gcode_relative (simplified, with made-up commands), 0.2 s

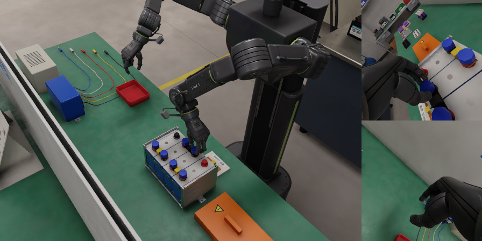R 465 -287 268, 0 0 -100, 100 1 0, 21, tips 13 16 105, 13 62 105, 5 36 62, -8 34 56, -18 33 50. L 460 103 156, 1 0 -100, -1 -100 0, 20, tips 12 -22 104, 20 -55 105, 5 -54 105, -8 -36 47, -18 -35 43. Base. Camera 959 684 1055, -42 -57 -71, -80 60 0

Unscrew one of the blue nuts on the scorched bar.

T1 G91 G1 X0.3 Y-0.1 Z-0.2
T2 G91 G1 X1.0 Y0.7 Z3.3 A0.3 B-0.2 C-22.4 S21.8
T2 M100 (thumb) -2.0 5.1 1.0
T2 M100 (index) 0.0 -3.0 1.0
T2 M100 (middle) 0.0 -2.1 1.1
